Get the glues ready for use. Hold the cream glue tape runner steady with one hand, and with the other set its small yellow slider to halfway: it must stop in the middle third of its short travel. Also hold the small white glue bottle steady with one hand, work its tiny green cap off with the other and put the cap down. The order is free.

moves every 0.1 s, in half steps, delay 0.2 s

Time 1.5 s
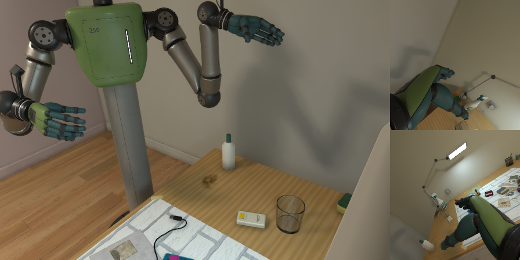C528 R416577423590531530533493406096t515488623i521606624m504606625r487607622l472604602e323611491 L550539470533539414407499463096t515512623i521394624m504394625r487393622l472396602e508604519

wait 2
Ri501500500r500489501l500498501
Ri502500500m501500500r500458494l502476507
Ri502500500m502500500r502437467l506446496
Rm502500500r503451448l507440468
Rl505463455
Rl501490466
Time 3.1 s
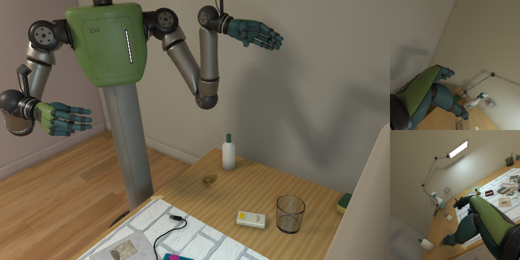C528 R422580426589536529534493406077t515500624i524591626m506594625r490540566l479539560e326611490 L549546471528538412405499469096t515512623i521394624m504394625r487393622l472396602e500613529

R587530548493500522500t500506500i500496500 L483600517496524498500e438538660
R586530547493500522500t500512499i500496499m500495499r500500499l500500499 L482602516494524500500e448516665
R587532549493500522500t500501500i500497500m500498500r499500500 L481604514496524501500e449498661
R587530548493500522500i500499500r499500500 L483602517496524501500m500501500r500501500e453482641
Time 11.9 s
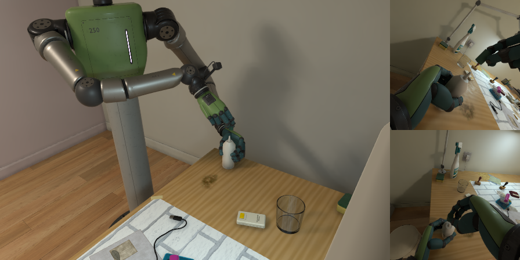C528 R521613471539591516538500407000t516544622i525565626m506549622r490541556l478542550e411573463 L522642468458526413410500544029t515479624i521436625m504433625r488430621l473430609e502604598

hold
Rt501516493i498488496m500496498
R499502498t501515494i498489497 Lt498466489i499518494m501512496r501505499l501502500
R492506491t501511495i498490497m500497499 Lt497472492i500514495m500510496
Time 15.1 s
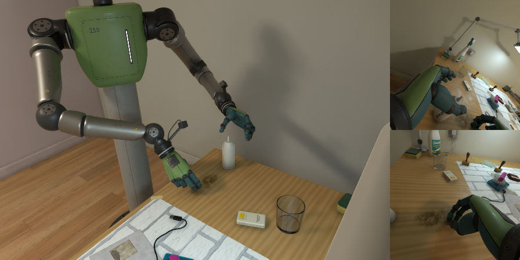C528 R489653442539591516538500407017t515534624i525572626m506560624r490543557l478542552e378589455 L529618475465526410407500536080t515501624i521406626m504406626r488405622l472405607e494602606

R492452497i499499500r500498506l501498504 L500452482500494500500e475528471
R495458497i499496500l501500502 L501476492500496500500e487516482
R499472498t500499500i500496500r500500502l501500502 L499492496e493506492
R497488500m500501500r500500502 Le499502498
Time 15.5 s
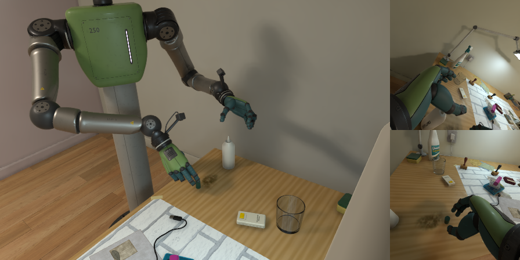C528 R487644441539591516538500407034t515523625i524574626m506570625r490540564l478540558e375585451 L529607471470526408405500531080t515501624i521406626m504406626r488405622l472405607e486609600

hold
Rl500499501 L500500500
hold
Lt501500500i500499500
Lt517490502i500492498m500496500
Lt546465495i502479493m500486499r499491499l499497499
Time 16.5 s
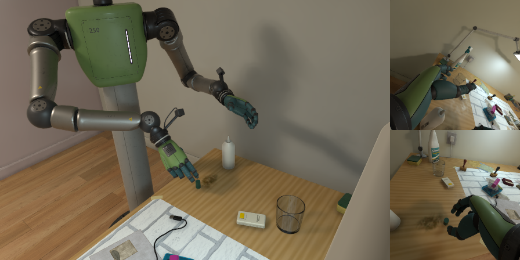C528 R487643441539591516538500407033t515523625i524571626m506571625r490540566l479539560e375584451 L529607470470526408405500531057t576442604i525369609m504370620r486382617l468395602e486609600

Lt487483490i501495495m500492493r499491492l496492492
Lt494498501i501501501m500504504r499496496l498496496
Lt494507510i502509508m500547520r500518512l499505503
Lt487514515i502522518m501595501r504574515l506544516
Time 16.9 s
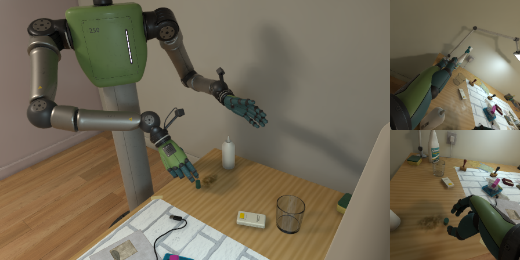C528 R487643441539591516538500407033t515523625i524571626m506571625r490540566l479539560e375584451 L529607470470526408405500531030t561400577i527358599m504352608r483359601l461380589e486609600

Lt479518514i501526518m501595453r507600477l514577494
Lt479514508i501520512m500554438r506574443l515571460
Lt486508504i500512506r503527447l517532453
Lt495503501l505505474
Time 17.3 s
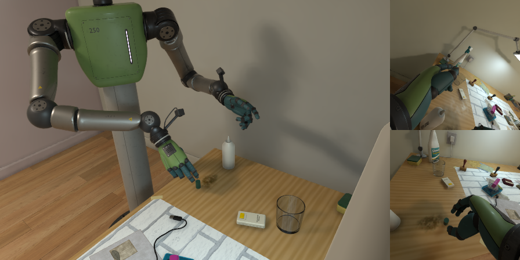C528 R487643441539591516538500407033t515523625i524571626m506571625r490540566l479539560e375584451 L529607470470526408405500531000t538417594i529385619m505460577r489461584l474458584e486609600

Lt499503500r500499494l500500492
Ri500501500 Lt500502500
Rt515506500i500510500m501505501r500500501 Lt500502500r500500498l500500498
Rt540525492i502535496m501527504r500500517l500500504
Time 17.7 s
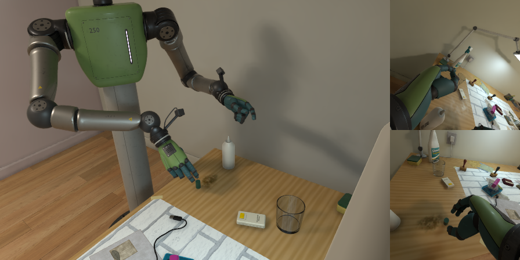C528 R487643441539591516538500407033t515523625i524571626m506571625r490540566l479539560e375584451 L529607470470526408405500531000t533421594i529390621m505460565r490462560l478463558e486609600

Rt550545477i503558482m500548499r496526548l496508530 Lr500500499l500500498
Rt535558461i502553477m498561485r493578545l487543544
Rt500559456i500531481m498547479r493597514l479576523 Ll500499499
Rt486539471i500512490m498526483r497574483l485572494 Ll500499499
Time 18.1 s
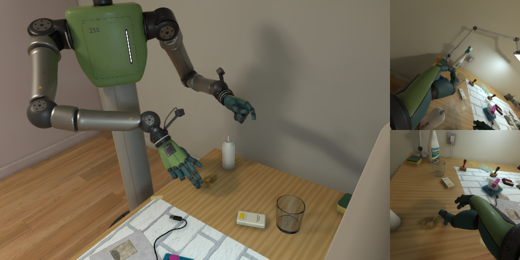C528 R487643441539591516538500407044t569565603i527628611m506621625r486569616l474549593e375584451 L529607470470526408405500531000t533422594i529390621m505460565r490463559l478463555e486609600

Rt490516488i500505495m499511491r500523488l495531489
Rt496501501i501499500m500498502r500503497l500509493
Rt496492510i501488510m500451519r501478513l501493505
Rt489485516i502479516m501403498r504426509l507459512
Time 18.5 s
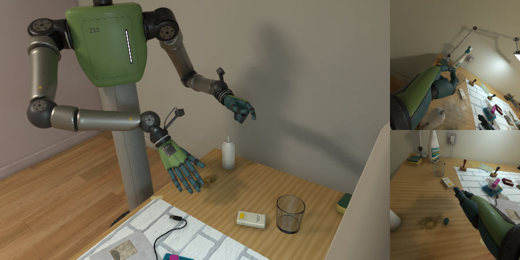C528 R487643441539591516538500407026t559602576i527640601m504647608r483637605l459615593e375584451 L529607470470526408405500531000t533422595i529390622m505460565r490463559l478462555e486609600

Rt480480515i502476516m501407456r507404471l516426490
Rt481485509m500448442r506432444l516435460
Rt486494501i500490505r503476451l516470452
Rt495496501l506495475
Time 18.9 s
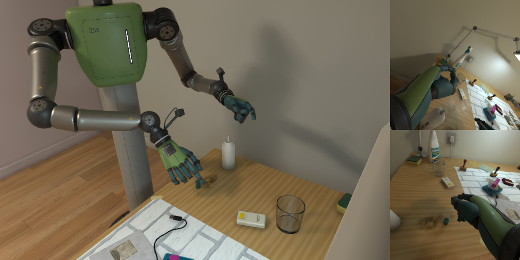C528 R487643441539591516538500407000t538583593i529614620m505541580r490539583l474542583e375584451 L529607470470526408405500531000t533422595i529390622m505460565r490463559l478462555e486609600

Rm500500494r500500494l501500491
Rt500496501m500501495r500501495l500501497
R500502494497496500500r500501497l500500498 L500502494503502497500
R498504486493492501500t499499500r500500498l500500499 L502502487506504492500
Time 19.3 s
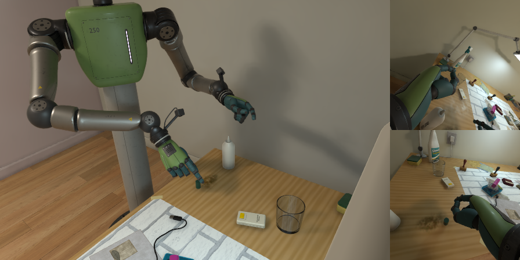C528 R487643441539591516538500407000t534579594i529610622m506540565r490537561l479537556e375584451 L529607470470526408405500531000t533422595i529390621m505460565r490463559l478462555e486609600

R495506476487484501500r500500499 L502506477512506484500
R494506468483478502500 L501508467519508476500
R493508461480476501500e491476484 L501510462522510473500
R493508461479474500500 L501510459523512472500
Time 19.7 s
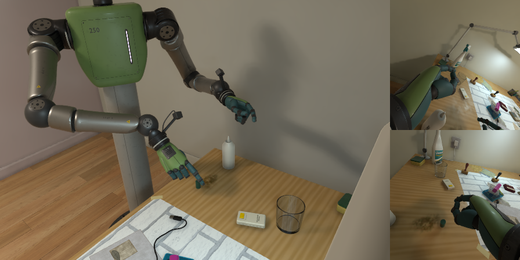C528 R486644436537592512548492413000t533578594i529610622m506540564r490537559l479537555e373582449 L529609466470538412407508535000t533422595i529390622m505460565r490463559l478462555e491610596

R491508460479472500500 L501510459523512472500
R491508460480472501500 L500510460523512472500
R491510460479472503500 L500510460523510472500
R491510460477474501500 L499510459522510473500
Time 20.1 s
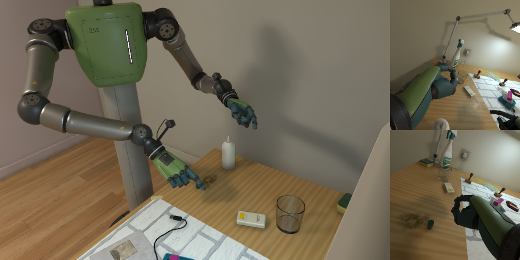C528 R484646427534594505565480427000t533578594i529610622m506540564r490537559l479537555e371577446 L530612457473558423414521546000t533422595i529390622m505460565r490463559l478462555e502609587

R491508460479474500500 L499510459522512473500
R491508460480472501500 L500512457523512472500
R491508460480472501500 L499512459523512472500
R491510463479474500500 L499512459523512472500
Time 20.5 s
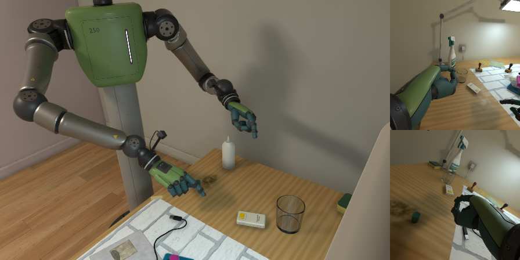C528 R482648418533594496579470446000t533578594i529610622m506540564r490537559l479537555e371574444 L530615449482575437423529557000t533422595i529390622m505460565r490463559l478462555e511608576

R493510461477474501500 L499510459522510470500
R491510463480474501500 L499510459522510470500
R494506466482476500500 L499512459522512473500
R495506473484482500500 L496512459522512473500
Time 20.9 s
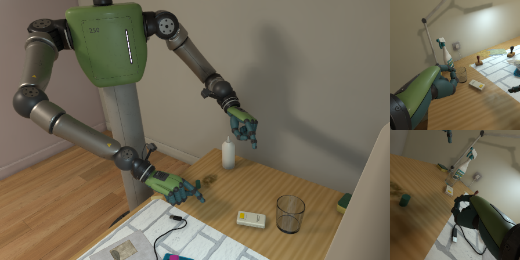C528 R480650410533593487588464469000t533578594i529610622m506540564r490537559l479537555e373571443 L530618440496588452436534568000t533422595i529390622m505460565r490463559l478462555e518606564

R496504483490490501500 L496514459523512472500
R498502491497496500500 L496516459523512472500
R500502497500498500500 L497524460522510473500
L496534461520510472500
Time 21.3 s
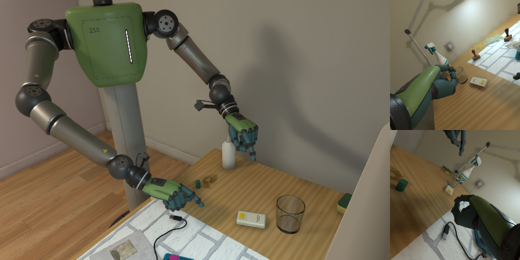C528 R479651405535592484590462480000t533578594i529610622m506540564r490537559l479537555e375571444 L531622432512594468449533580000t533422595i529390622m505460565r490463559l478462555e521604550

L497546463522512470500
L497556463523512472500
L495560464522512473500
L494560466520512472500
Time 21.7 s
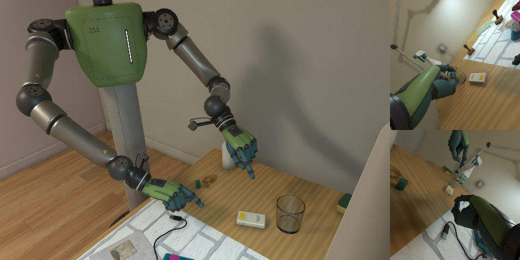C528 R479651405535592484591463480000t533578594i529610622m506540564r490537559l479537555e375571444 L531632424530594482463528588000t533422595i529390622m505460565r490463559l478462555e519603539

L497558466520510472500e484498451
L498554470520510474500
L499540477515508481500
L498526486509506489500
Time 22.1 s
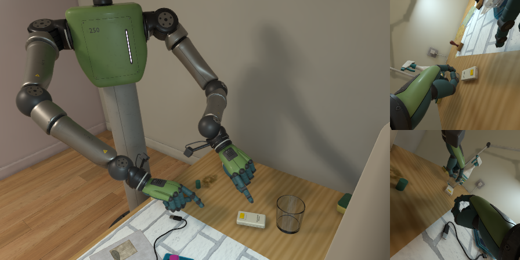C528 R479651405535592484591463480000t533578594i529610622m506540564r490537559l479537555e375571444 L531644417548588494475520595000t533422595i529390622m505460565r490463559l478462555e515603528

L499512493503502495500
L499504498
hold
hold
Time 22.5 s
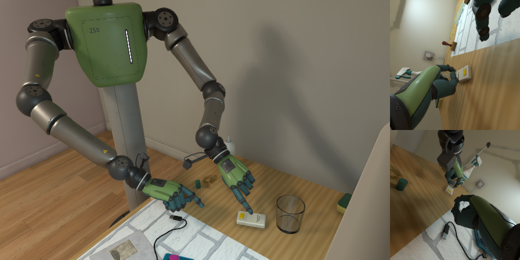C528 R479651405535592484591463480000t533578594i529610622m506540564r490537559l479537555e375571444 L531648415553585496479517596000t533422595i529390622m505460565r490463559l478462555e513603525

L501504502
L501508502
L503516503
L504524505
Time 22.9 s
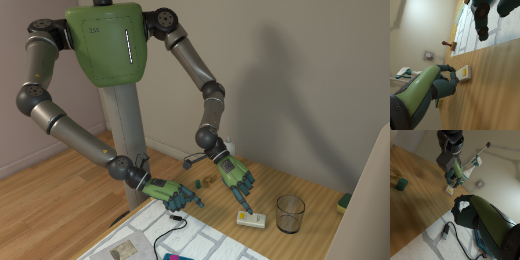C528 R479651405535592484591463480000t533578594i529610622m506540564r490537559l479537555e375571444 L531648416552585496479517596000t533422595i529390622m505460565r490463559l478462555e513603525

L505528506
L502526509
L488518513
L472510519
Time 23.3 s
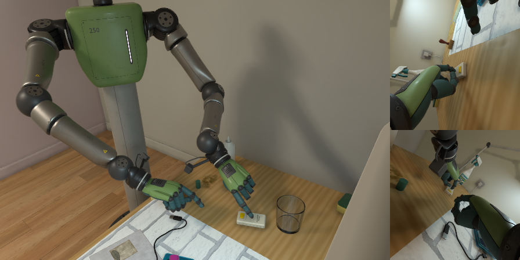C528 R479651405535592484591463480000t533578594i529610622m506540564r490537559l479537555e375571444 L532654417552585496479517596000t533422595i528390621m505460565r490463559l478462555e512605526

L460508524
L454506527i502504501
L451506526
L454504527i503505502
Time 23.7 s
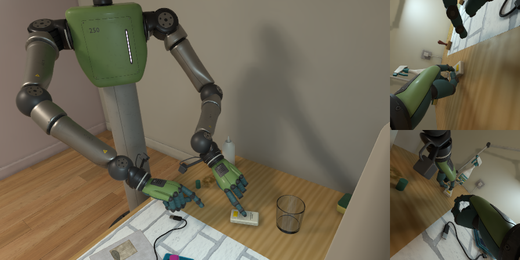C528 R479651405535592484591463480000t533578594i529610622m506540564r490537559l479537555e375571444 L524654421553585495479519596000t533422595i527387620m505460565r490463559l478462555e510607530

L456502525i503505502
L460496521i503506502
L475484514i502506502
R501500502 L495472504
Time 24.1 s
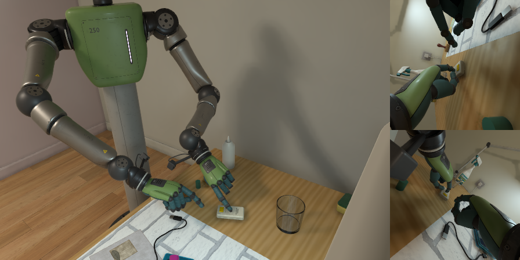C528 R479651405535592484591463480000t533578594i529610622m506540564r490537559l479537555e375571444 L515654426552585495479518596000t533422595i529389621m505460565r490463559l478462555e508610534

R507502505 L526474490i500500501e522484492
R511506509 L551484482i499497499
R516510512 L564494479
R519510515 L558496478
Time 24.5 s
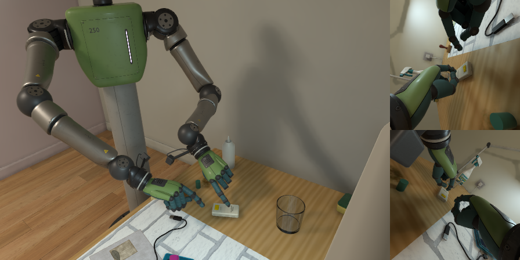C528 R481652406535592484591463480000t533578594i529610622m506540564r490537559l479537555e376572444 L520649425553585496479517596000t533422595i530392622m505460565r490463559l478462555e511608533

R519510515 L543500486
R517508514 L525500492
R514506509 L510500496
R508504506
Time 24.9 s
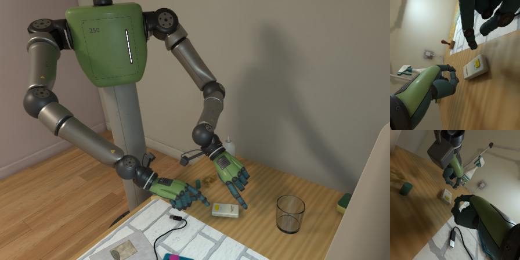C528 R485654409535592484591463480000t533578594i529610622m506540564r490537559l479537555e379574446 L529649422552585496479517596000t533422595i529390621m505460565r490463559l478462555e514605531

hold
hold
hold
R501506502500498500500 L494504502500496500500
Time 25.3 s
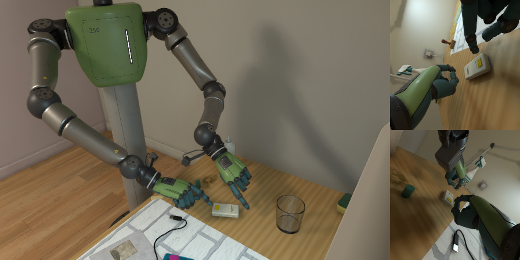C528 R486654410535592484591463480000t533578594i529610622m506540564r490537559l479537555e380575447 L530649422552585496479517596000t533422595i529390621m505460565r490463559l478462555e514605531

R502512506500494500500 L491510505500488500500
R505516509500492500500 L484520509500478500500
R504520507500494500500 L478526511500474500500
R503516503 L479528510500476500500
R503510500 L488526508500482500500
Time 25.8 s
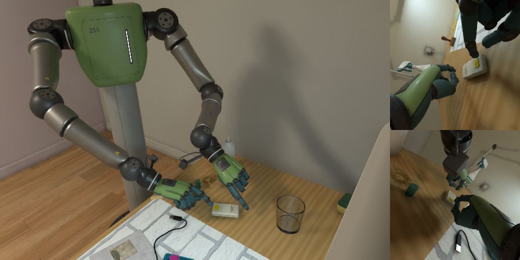C528 R487657412535592485591463484000t533578594i529610622m506540564r490537559l479537555e383577448 L527652423552585502468517593000t533422595i529390621m505460565r490463559l478462555e508608529

R503506500 L493520504
R503506500 L494514502
R504506499 L496506501
R507506499 L496504501
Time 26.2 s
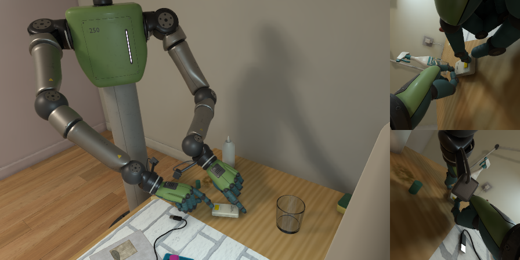C528 R487659412535592485591463484000t533578594i529610622m506540564r490537559l479537555e384578450 L524657425552585507458518589000t533422594i529390621m505460565r490463559l478462555e504610527

R507506499 L493504501t500501502
R508508501 L493504501
R508508501i500500499 L492504499t500502503
R508510501500500503500 L492504499
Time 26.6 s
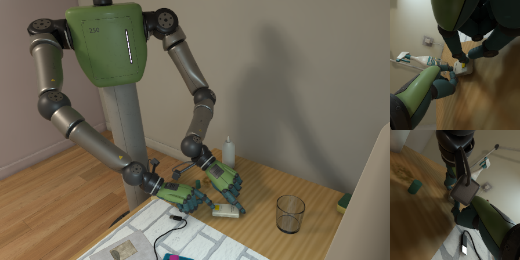C528 R488660411536592485591462485000t533578594i529610622m506540564r490537559l479537555e385579451 L524657425552585507458518589000t532421593i528389621m505460565r490463559l478462555e503610527

R508510501i501501499 L490504498
R508508501 L489504499503502500500t501503504i503502501
R508510501i501503500 L489504499
R508512501 L486504499i504503501
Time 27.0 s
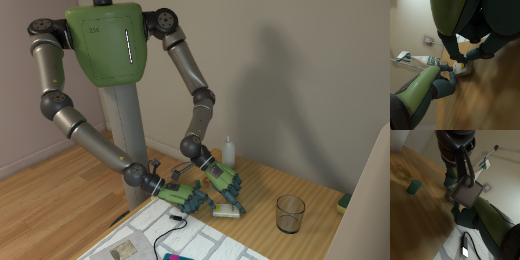C528 R489660411537592485591461485000t533578594i528607621m506540564r490537559l479537555e387579452 L523657425552585508457518588000t532421593i526389621m505460565r490463559l478462555e503610527

R510510502 L486504499t502503504i504504501
R508512503 L485504498
R508514503 L485504498t502504504i505505502
R508514503i501505498 Lt502504505
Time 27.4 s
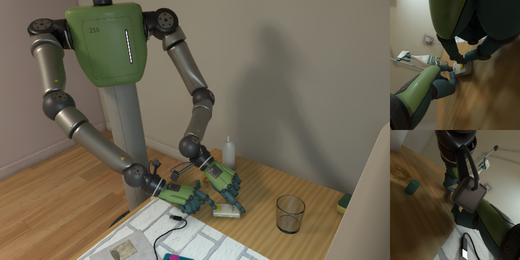C528 R490660411538591485591460485000t533578594i529607622m506540564r490537559l479537555e388580452 L523657425552585509456518588000t532421593i526388621m505460565r490463559l478462555e502610526

Ri501506498 L485506498i506505502
R504512505
R501510504i500506498 L483506499i507505502
R500508506i500506498
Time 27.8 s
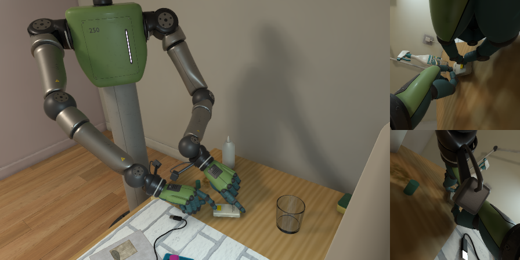C528 R490660411538591485590460485000t533578594i529606622m506540564r490537559l479537555e388580453 L523657425552585509455518588000t533421594i526388621m505460565r490463559l478462555e502611526

R497506505i500506498 Lt501504505i508505501
R497504505 Li508505501
R494502505 Li509505501
R491498505i501506498 Li507507502
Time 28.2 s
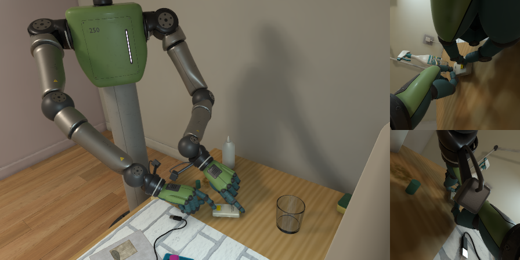C528 R489660411537592485591461485000t533578594i528609621m506540564r490537559l479537555e386579451 L522657425551585509455518588000t533422594i527388621m505460565r490463559l478462555e502611526

R487492503i502506498 Li506508502
R484486503i501503499
R484488500i500498501 Lt500503504
R490492501i499496502 Li503506501
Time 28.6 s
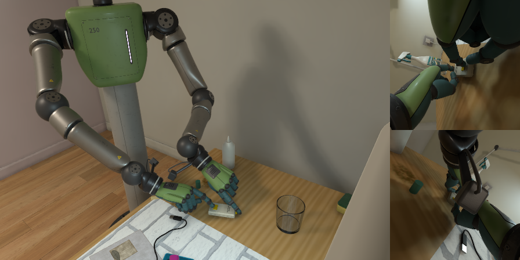C528 R486658412536592485591462485000t533578594i529615620m506540564r490537559l479537555e381577448 L521657425552585508457518588000t533423595i533391621m505460565r490463559l478462555e502611526

Ri499496502 Lt500503503
Li500504501
Ri500499500 Lt500502502i499505502
Li498505502
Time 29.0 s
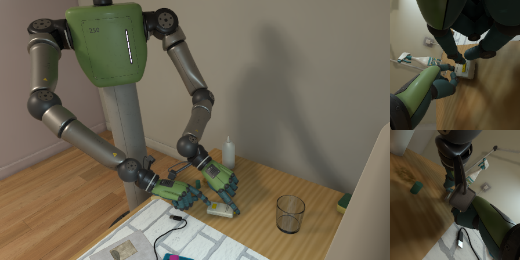C528 R484657412535592485591463485000t533578594i529611622m506540564r490537559l479537555e380576447 L521656425552585507457519588000t533423596i534392621m505460565r490463559l478462555e502611527

R498500501 Li500505502
R494502502 L500508503i500504501
R487502503 Lt501501502i499503501
R478506506
R474510507 Li499502501
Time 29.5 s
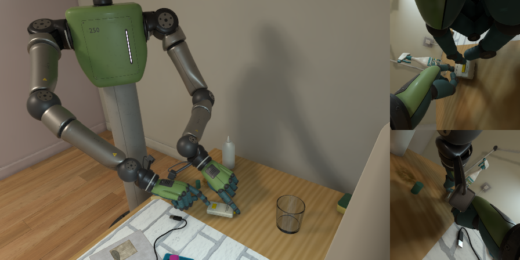C528 R484657413535592485591463485000t533578594i529610621m506540564r490537559l479537555e378577447 L521657424552585507458518589000t532423595i532393622m505460565r490463559l478462555e502611527

R482518510 Li498503501
R495522510 Li498502501
R505518506 Li498502501
R510512502 Lt501502502
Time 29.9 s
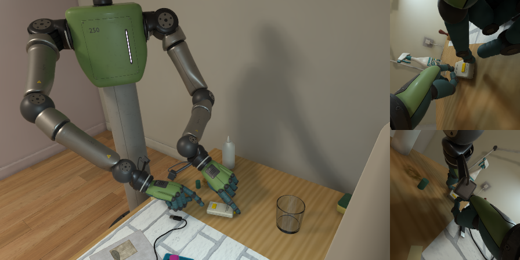C528 R479660415535592485591463485000t533578594i529610621m506540564r490537559l479537555e374580448 L521657425552585507458518589000t532422595i530392622m505460565r490463559l478462555e502611527

R510506499 Li499501501
R507504496 Li499500501
R506502498 L498506501i499500500
R504500499
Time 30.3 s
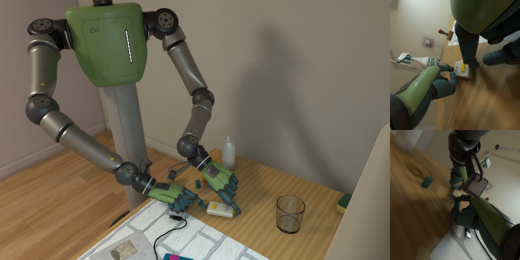C528 R481662415535592485591463485000t533578594i529610621m506540564r490537559l479537555e377581449 L521657425552585507458518589000t532422594i528392622m505460565r490463559l478462555e502611527

R504500499 L496506501
R506500498 Li501498499
L496506501t502503504
R504500499 L494504502
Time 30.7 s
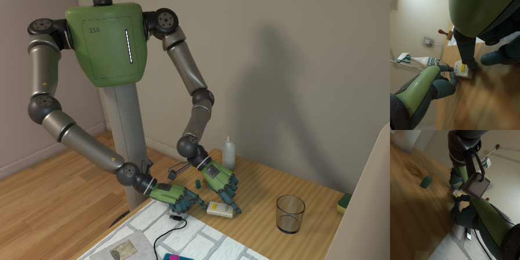C528 R482662414535592485591463485000t533578594i529610621m506540564r490537559l479537555e378581450 L520657425552585508458518589000t532421593i527392622m505460565r490463559l478462555e502611527

R506500498 L493504501
R506500498 Li501499500
R506500498i500504499 L493506501i502499500
R507500499i500505498 Lt501504505
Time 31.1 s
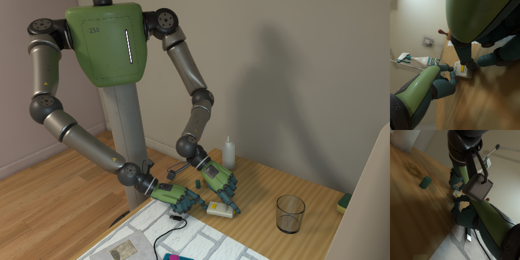C528 R483662414535592485591462485000t533578594i529607622m506540564r490537559l479537555e379581450 L520657425552585508457518589000t533421593i528390621m505460565r490463559l478462555e501611526

R507500499 L493506501
R509500498 L493506501
Ri500508497 L492506499i503500500
R507500499 L490506501
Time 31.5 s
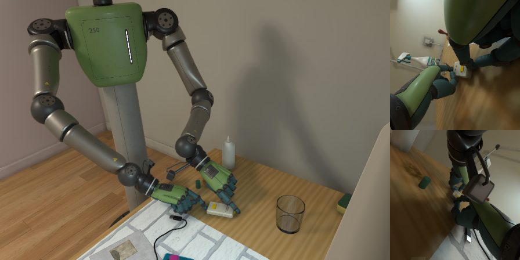C528 R483662414536592485591462485000t533578594i528605623m506540564r490537559l479537555e380581450 L519657425552585508457518588000t533421593i528388621m505460565r490463559l478462555e501611526

Ri501511496 Lt501504506
Ri501512496 Li504501500
Ri501513495 Lt501505506
Ri501514495 Li504502500
